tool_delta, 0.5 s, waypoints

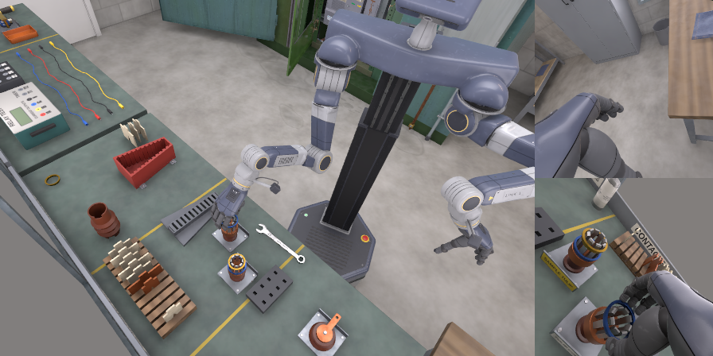R -67 929 559, -12 99 4, -54 -3 -84, 53, tips 15 13 124, 21 81 125, 4 82 125, -12 75 122, -28 77 109. L 583 801 389, -9 99 -8, -98 -7 18, 96, tips 15 12 123, 21 -106 124, 4 -106 125, -13 -107 122, -28 -104 102. Base. Camera 1051, 5 78 62, 100 -6 0

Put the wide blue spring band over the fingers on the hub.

R502499512500500500485t500513499i499491499m500495499r500500500l500501500 L500500500 B500500500
